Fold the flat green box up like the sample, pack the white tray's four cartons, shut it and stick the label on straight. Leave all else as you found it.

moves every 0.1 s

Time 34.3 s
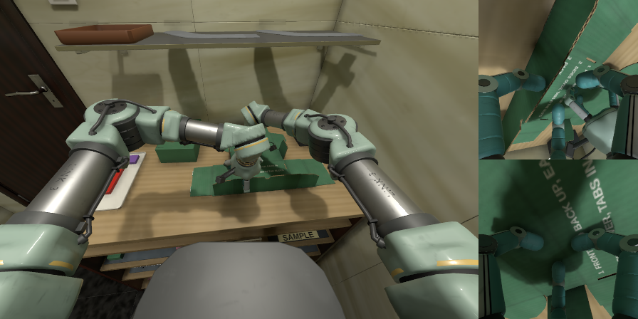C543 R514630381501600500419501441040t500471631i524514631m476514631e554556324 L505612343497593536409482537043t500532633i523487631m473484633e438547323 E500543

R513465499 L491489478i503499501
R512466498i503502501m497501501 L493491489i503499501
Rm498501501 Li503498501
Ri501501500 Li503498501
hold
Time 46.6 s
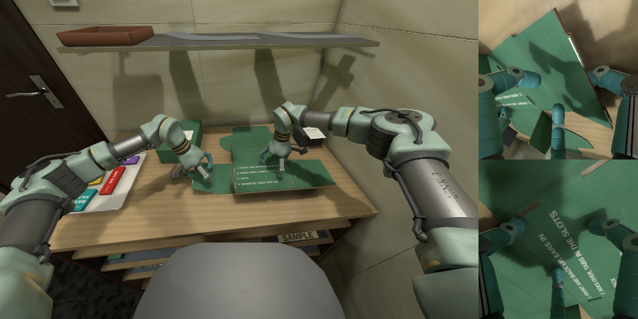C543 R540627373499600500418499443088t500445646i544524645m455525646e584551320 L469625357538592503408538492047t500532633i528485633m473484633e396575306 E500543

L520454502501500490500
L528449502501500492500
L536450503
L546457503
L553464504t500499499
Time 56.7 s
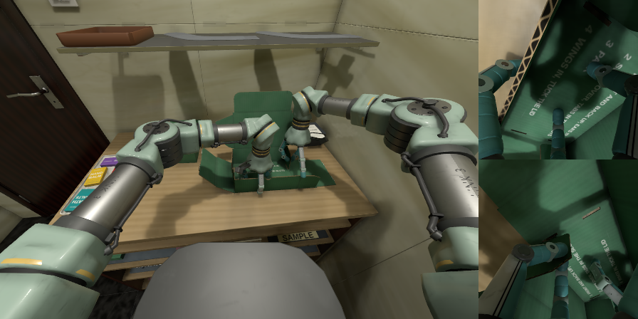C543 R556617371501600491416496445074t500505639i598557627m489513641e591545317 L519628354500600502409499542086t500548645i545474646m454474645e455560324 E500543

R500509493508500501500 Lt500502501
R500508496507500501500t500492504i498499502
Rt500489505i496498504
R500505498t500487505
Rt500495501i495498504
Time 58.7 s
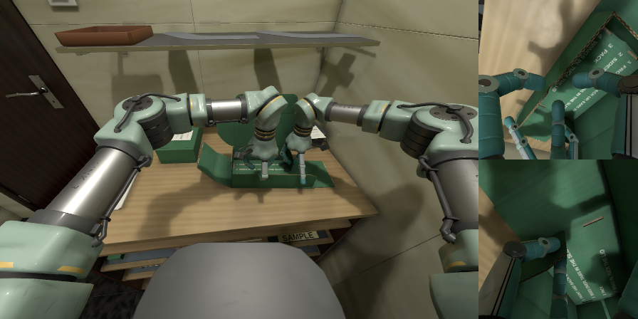C543 R556619369500600499416499445071t500494643i600558624m494507638e597545313 L519607346500600500410500543036t500528635i522487632m478487633e453546323 E500543

R499498499500500500500i499499501
Lt500501499
Ri501500499
hold
hold
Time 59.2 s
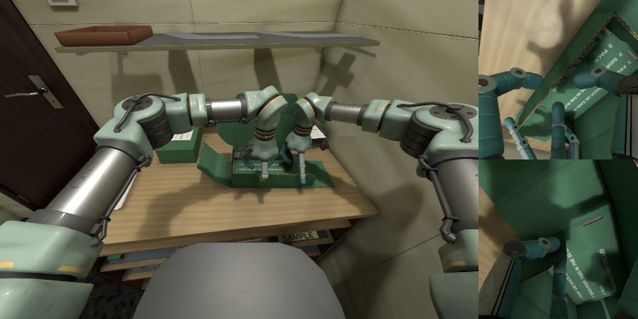C543 R556619369500600499416499445071t500494643i601558624m493506638e597545313 L519606346500600500410500543041t500529633i525486632m475486633e452545323 E500543

hold
hold
Ri499500500 L499494497
L497488496501499499500
L489477498501494497500
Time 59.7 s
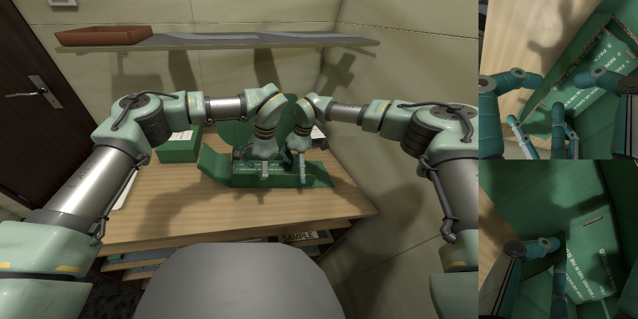C543 R556619369499600499416499445071t500494643i600558624m493506639e597545313 L519604345500600500409500542041t500529633i525486632m475486633e452544323 E500543

Ri500501499 L480471503502489494500
L473474508503485492500
L470481512503483490500
L468487514503482490500
L467488515503481490500
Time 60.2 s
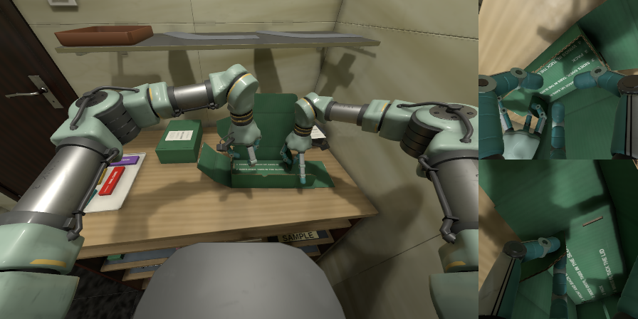C543 R556619369500600499416499445071t500494643i600558624m493506638e597545313 L507594351514599507402512518041t500529633i525486632m475486633e435543322 E500543

L465489514504481490500
L462490512504482490500
L453493508504486493500
L445496502503491495500
L440499497503496498500
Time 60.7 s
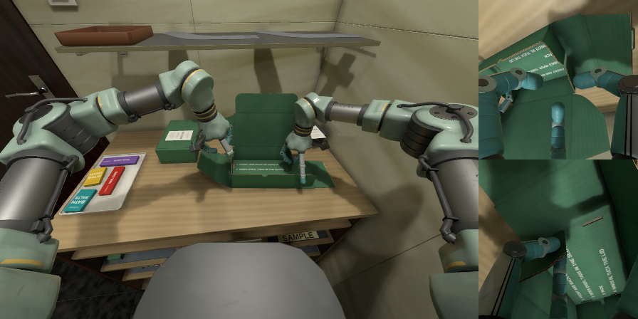C543 R556619369499600499416499445071t500494643i600558624m493506639e597545313 L486591355523596517403524496041t500529633i525486632m475486633e412547317 E500543

L439504494503499499500
L444514495501500500500
L451527497497500500500
R500500499 L462540500493500500500
L476546503490500498500
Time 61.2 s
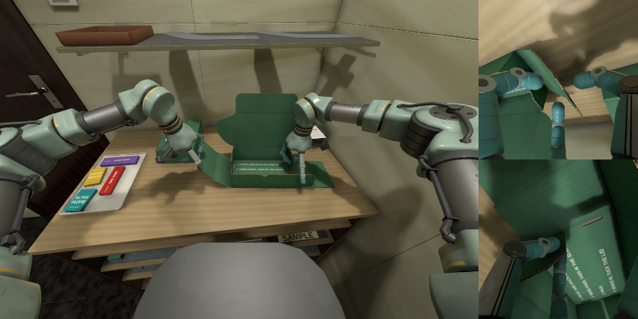C543 R556619369500600499416499445071t500494643i600558624m493506638e597545314 L464600354524596515403525495041t500529633i525486632m475486633e392554306 E500543

L506537507489501492500
L533521508491501486500
L547502507495501482500
L545491504499500481500
L539486503501500480500
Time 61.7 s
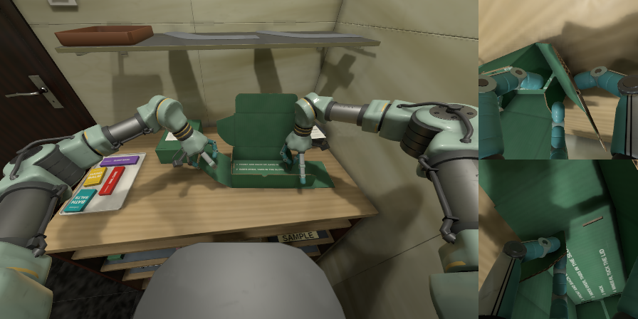C543 R556619369499600499416499445071t500494643i600559624m493506638e597545313 L478608357547588504412547493041t500529633i525486632m475486633e398566309 E500543

L536487502502500481500
L534489502502500483500
L534492501501500486500
L532498501t500499499
L530505501500500498500
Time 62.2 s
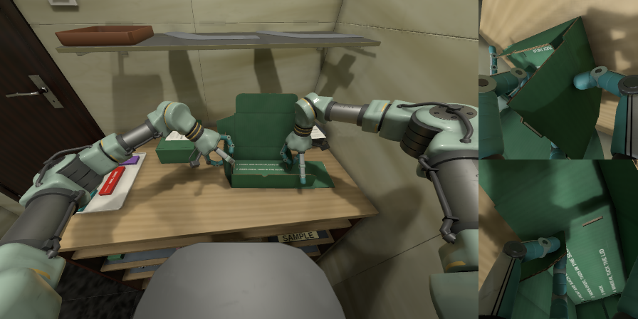C543 R556619369500600499416499445071t500494643i600558624m493506638e597545314 L494605359565576505424565494041t500529632i525486632m475485633e403575310 E500543

L525512501500500507500
L520518501499500514500
L512520500498499519500t500499501m500502500
L507521499497499521500
L505522498497500521500
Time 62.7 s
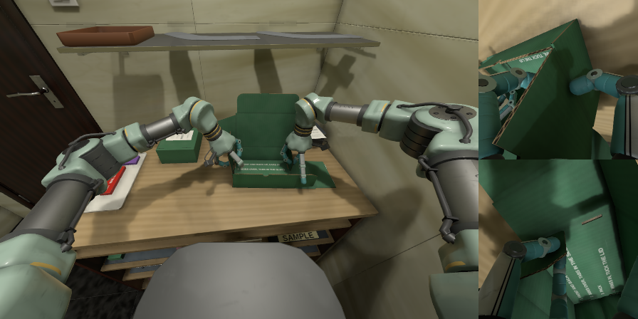C543 R556619370500600499417499445071t500494643i601557624m493506639e597545314 L500610360547588505412547493038t500524626i525486632m475485633e415568318 E500543

L506524498497500521500t500505507
L506526498498500520500t500508510
L505529498498500519500t500510513
L505534498497500518500t500512515
L504539498497500515500t500513516
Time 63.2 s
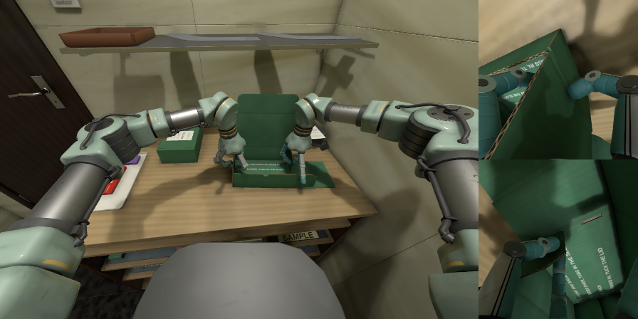C543 R557619371500600499417499445071t500493644i601557624m492505639e597546316 L500613361515599503401515492037t500522621i525486632m475486633e429557324 E500543

L503545498497500511500t500515518m501500500
R501501502500500500500 L500501502499500498500t500517520
Lt500515521
Lt500516519
L499510500t500513511
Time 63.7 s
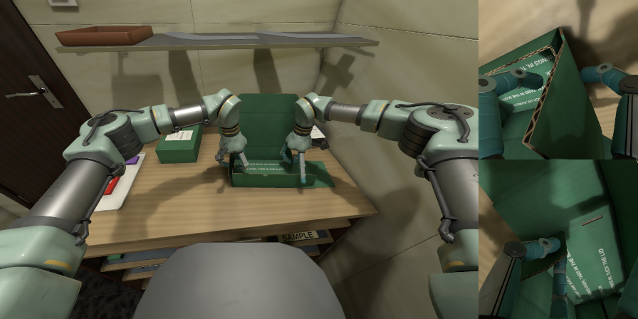C543 R556619370500600498417499445071t500494643i600559623m493507639e596545314 L500612361513599502401513492048t500540641i525486632m476486633e432555323 E500543

Lt500502503
Lt500496500m499500500
Lt500492497
L499498498t500491496
L499490498t500489494
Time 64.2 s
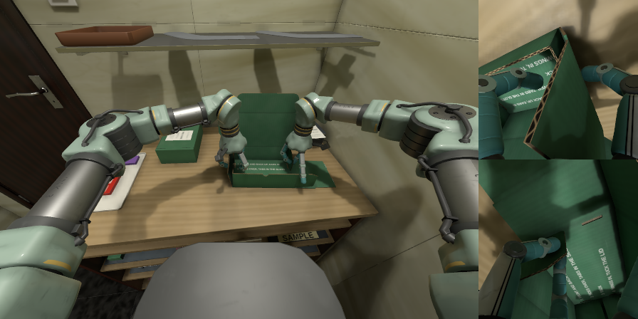C543 R556619370500600499417499445071t500494643i600559623m493506639e597545314 L500612360514599502401514492047t500538641i525486632m475486633e431555323 E500543

L499478499t500488493
L499465499t500490493
L496456499501500500500t500493494
L490453499502501499500
L478459500504501498500t500497496
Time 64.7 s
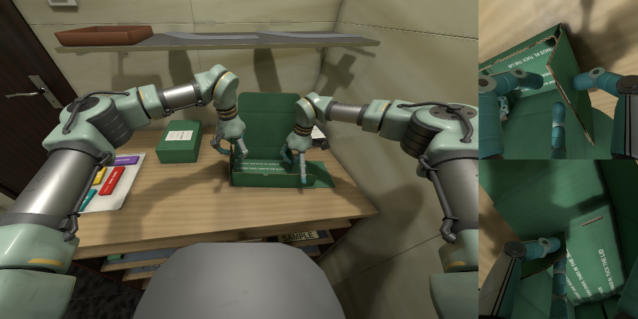C543 R556619369500600499417499445071t500494643i600559623m493506639e597545313 L497595360515599504401515493040t500527632i525486632m475486633e429545322 E500543

L462474501506503497500t500499497
L449490502507504496500
L443498503508505495500t500501500
L443501502508505495500t500502502
L444502502509504495500t500503503
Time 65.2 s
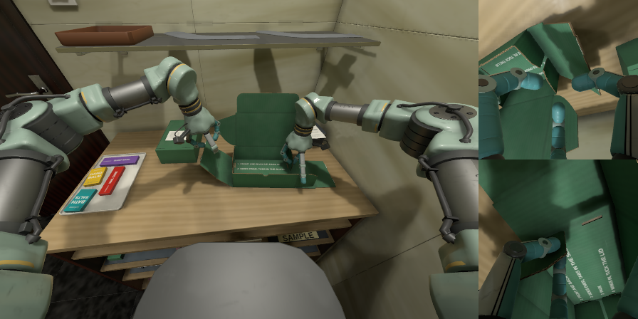C543 R557619369500600499417499445071t500494643i600559623m493506639e597545313 L477591362522597513402522501040t500526630i525486632m475486633e407545314 E500543

L454502502507503496500
L473500501504502498500
hold
L500499499
hold
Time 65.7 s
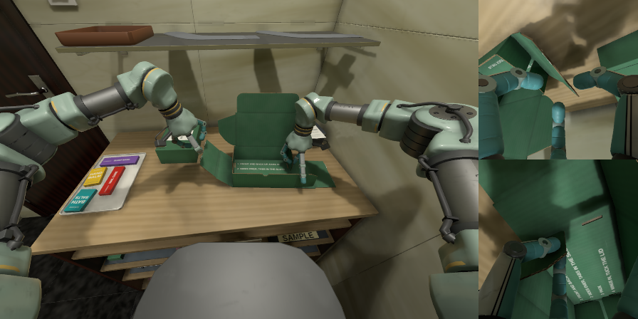C543 R556619369500600499417499445071t500494643i600559624m493506639e597545314 L465592363525595519403525506041t500529633i525486632m475486633e396548308 E500543

hold
hold
hold
L499499499
L499498498
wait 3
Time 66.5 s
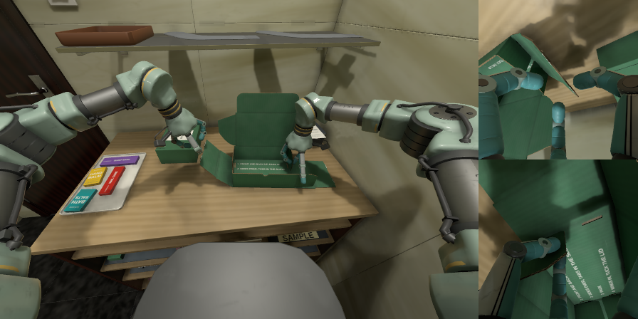C543 R556619369500600499417499445071t500494643i600559624m493506639e597545314 L464592362525595519403525506041t500529633i525486632m475486633e395547308 E500543

L490505502499500500500
L480513504497500500500
L475526506494501500500
L479535506493501500500
L494543506492501499500
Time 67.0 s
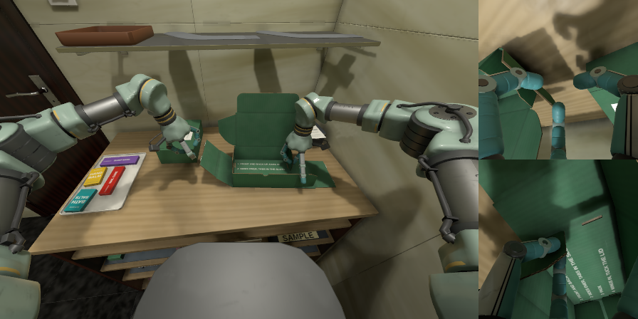C543 R557619369500600499417499445071t500494643i600559624m493506639e597545314 L456602365526596511403525505041t500529633i525486632m475486633e393552306 E500543

L511543505492500497500
L533528504491500493500
L548509503492500489500
L551492501495501484500m500499500
L546486499498501481500
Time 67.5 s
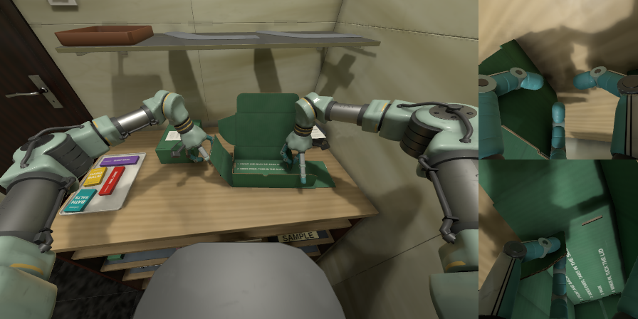C543 R556619369500600499417499445071t500494643i600559624m493506639e597545313 L474610366541591500409541502041t500529633i525486632m475486633e403561312 E500543

L539484499500500480500
L536486498500500481500
L534489498500500483500
L533491498500500485500
L532498499
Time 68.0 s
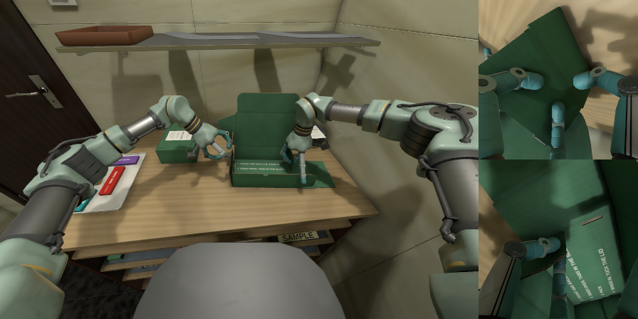C543 R556619369500600499417499445071t500494643i600559624m493506639e597545314 L491605366565576499424565501041t500529633i525486632m475486633e407570313 E500543

L530504498500500499500
L525512498500500508500
L519514499501500513500
L511511499501500511500
Li500499501
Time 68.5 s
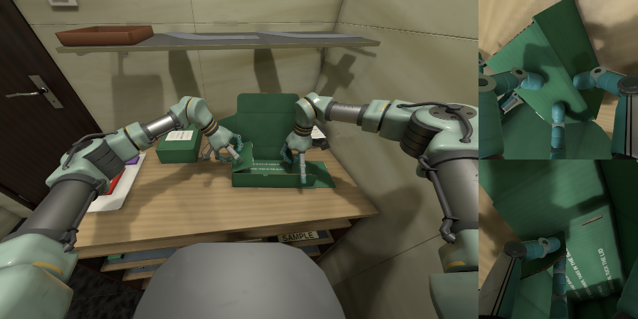C543 R557619369500600499417499445071t500494643i600559624m493506639e597545314 L500609366556583500417556502041t500529633i525487631m475486632e416569318 E500543

hold
hold
Li501498502m500500501
L501505499500500505500
L502510499500500512500
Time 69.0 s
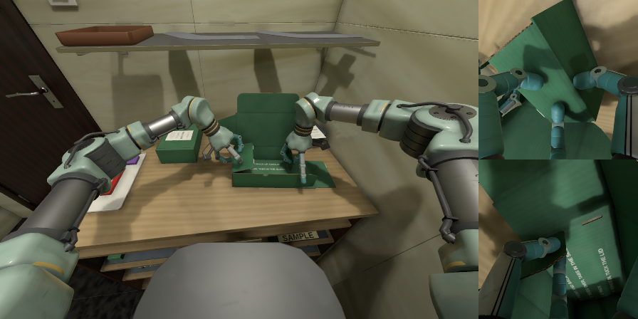C543 R557619370500600499417499445071t500494643i600558624m493506639e597545314 L500610366553585500415553502041t500529633i524485632m475485632e417568318 E500543

L503515499500500518500i501499502m500500501
L502517499500500521500
L501518499501500522500m500501501
L500520499501500522500
L499519499500499520500t500499500i502501502
